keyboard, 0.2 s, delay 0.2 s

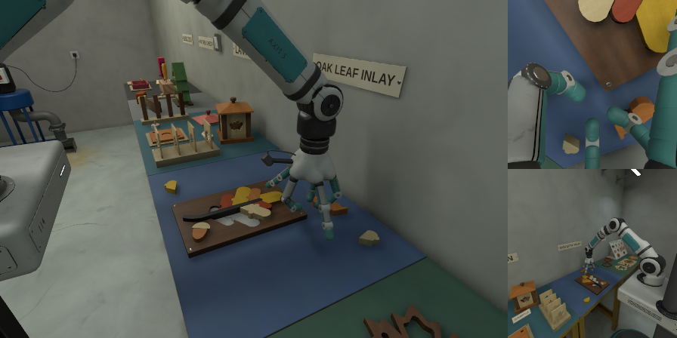R 124 387 521, -1 100 -1, 87 1 49, 34, tips 0 -25 133, 111 -36 131, 15 20 133, -15 20 133, -113 -37 129. Base. Camera 439, 0 48 88, 100 1 0

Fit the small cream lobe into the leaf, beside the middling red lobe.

> d44 f1 s20 q14 x1
